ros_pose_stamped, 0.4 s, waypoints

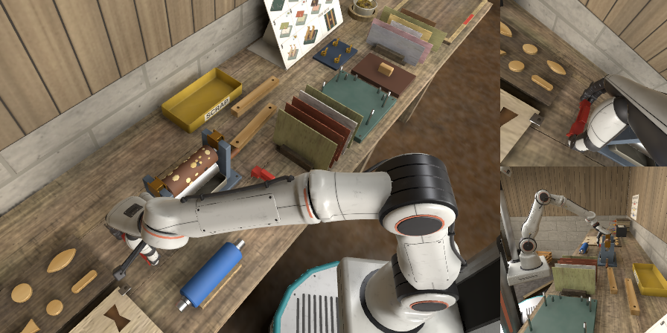R 715 -48 47, 0 2 -100, 82 -57 -1, 93, tips 21 8 177, 34 123 178, 9 123 178, -14 61 80, -31 59 72. Base. Camera 449 299 915, 1 -58 -82, -99 -9 5
pose: {position: {x: 0.7151, y: -0.0479, z: 0.0469}, orientation: {x: -0.887, y: -0.462, z: -0.003, w: 0.008}}
gripper: {position: 0.0930}
thumb: {thumb_x: 0.0214, thumb_y: 0.0085, thumb_z: 0.1767}
index: {index_x: 0.0340, index_y: 0.1228, index_z: 0.1781}
middle: {middle_x: 0.0092, middle_y: 0.1229, middle_z: 0.1779}
ring: {ring_x: -0.0141, ring_y: 0.0614, ring_z: 0.0797}
little: {little_x: -0.0309, little_y: 0.0591, little_z: 0.0725}
base: {forward: 0.0000, left: 0.0000, turn_left: 0.000}

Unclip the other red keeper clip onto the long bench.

pose: {position: {x: 0.7163, y: -0.0487, z: 0.0379}, orientation: {x: -0.887, y: -0.462, z: 0.003, w: 0.006}}
gripper: {position: 0.0783}
thumb: {thumb_x: 0.0225, thumb_y: 0.0351, thumb_z: 0.1749}
index: {index_x: 0.0329, index_y: 0.1099, index_z: 0.1778}
middle: {middle_x: 0.0086, middle_y: 0.1090, middle_z: 0.1763}
ring: {ring_x: -0.0146, ring_y: 0.0611, ring_z: 0.0797}
little: {little_x: -0.0303, little_y: 0.0591, little_z: 0.0726}
